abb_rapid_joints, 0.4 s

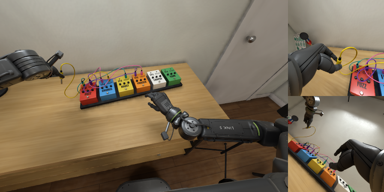R joints 47 60 -85 138 -48 -45 101, 443 -59 162, 68 46 -57, 47 32 82, 15, tips 13 20 104, 13 59 106, 5 37 62, -8 34 56, -18 33 50. L joints 105 65 -104 113 45 -75 113, 583 330 224, 40 -15 -91, -61 -78 -14, 4, tips 14 -27 104, 13 -49 106, 6 -38 52, -9 -36 47, -18 -35 42. Torso joints 688. Base. Head -6 49. Camera 131 -4 555, 65 -8 -76, -11 -99 0
T_ROB_R: MoveAbsJ [47.3,60.3,-84.8,137.8,-47.7,-45.2,101.0], vmax, fine, tool0;
T_ROB_R: g_MoveTo 15.1;
T_ROB_R: Set_thumb [12.8,20.0,104.2];
T_ROB_R: Set_index [12.7,58.7,105.5];
T_ROB_R: Set_middle [5.4,36.7,62.1];
T_ROB_R: Set_ring [-8.0,34.1,55.7];
T_ROB_R: Set_little [-18.1,32.8,50.3];
T_ROB_L: MoveAbsJ [104.8,65.2,-104.4,112.8,45.4,-75.3,113.1], vmax, fine, tool0;
T_ROB_L: g_MoveTo 3.6;
T_ROB_L: Set_thumb [13.6,-27.1,104.2];
T_ROB_L: Set_index [13.2,-48.6,105.6];
T_ROB_L: Set_middle [5.8,-38.2,52.3];
T_ROB_L: Set_ring [-8.9,-36.0,47.0];
T_ROB_L: Set_little [-18.4,-35.1,42.4];
Set_torso [688.1];
Set_base [0.0,0.0,0.0];
Set_head [-6.4,49.0];

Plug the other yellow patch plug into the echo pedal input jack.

T_ROB_R: MoveAbsJ [47.3,60.3,-84.9,137.9,-47.7,-45.2,100.9], vmax, fine, tool0;
T_ROB_R: g_MoveTo 15.0;
T_ROB_R: Set_thumb [12.9,19.9,104.2];
T_ROB_R: Set_index [12.6,58.7,105.5];
T_ROB_R: Set_middle [5.4,36.3,62.1];
T_ROB_R: Set_ring [-8.0,34.1,55.8];
T_ROB_R: Set_little [-18.0,32.8,50.4];
T_ROB_L: MoveAbsJ [104.9,65.3,-104.4,112.9,45.4,-75.3,113.1], vmax, fine, tool0;
T_ROB_L: g_MoveTo 0.5;
T_ROB_L: Set_thumb [15.2,-37.8,101.1];
T_ROB_L: Set_index [15.0,-38.1,101.9];
T_ROB_L: Set_middle [5.8,-38.2,52.1];
T_ROB_L: Set_ring [-9.1,-36.2,47.0];
T_ROB_L: Set_little [-18.0,-35.1,42.4];
Set_base [-21.6,-40.8,-11.0];
Set_head [-6.5,48.9];
